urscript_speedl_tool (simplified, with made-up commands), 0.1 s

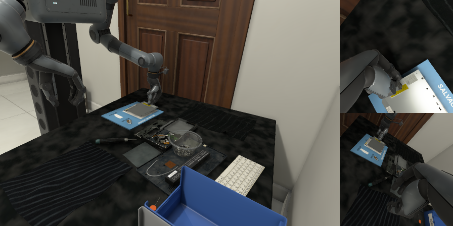R -282 239 532, 1 100 0, 75 -1 66, 27, tips 17 25 124, 26 69 125, 6 69 125, -15 69 121. L -72 430 990, -35 77 -54, -40 -64 -65, 0, tips 16 -42 122, 24 -54 126, 6 -54 125, -14 -43 56. Base. Camera 960, 3 44 90, 100 -7 0

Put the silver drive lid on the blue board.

right: speedl(in_tool([0.000, 0.000, 0.000, 0.00, 0.00, 0.00]), a=5)
right: rq_move(182)
right: set_thumb([0.000, 0.000, 0.000])
right: set_index([0.000, 0.000, 0.000])
right: set_middle([0.000, 0.000, 0.000])
right: set_ring([0.000, 0.000, 0.000])
left: speedl(in_tool([-0.001, 0.013, 0.000, 0.25, -0.01, 0.00]), a=5)
left: rq_move(255)
left: set_thumb([-0.045, 0.170, 0.100])
left: set_index([0.010, -0.136, 0.071])
left: set_middle([0.000, -0.090, 0.060])
left: set_ring([0.000, 0.000, 0.000])
set_base([0.000, 0.000, 0.00])
